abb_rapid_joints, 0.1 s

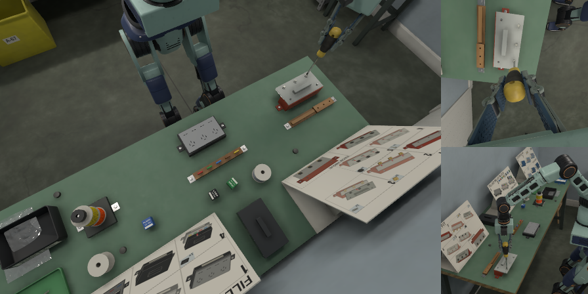R joints -60 38 -24 90 18 56 99, 419 376 213, -1 0 -100, -93 -38 1, 31. Torso joints 373. Base. Camera 681 -218 701, -26 21 -94, 52 85 5
MoveAbsJ [-60.3,37.9,-23.6,90.1,17.8,56.0,98.9], vmax, fine, tool0;
g_MoveTo 30.5;
Set_torso [373.3];
Set_base [0.0,0.0,0.0];

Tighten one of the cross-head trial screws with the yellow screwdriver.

MoveAbsJ [-64.3,39.3,-29.6,90.3,22.5,56.1,122.7], vmax, fine, tool0;
g_MoveTo 24.6;
Set_base [0.1,0.0,0.0];
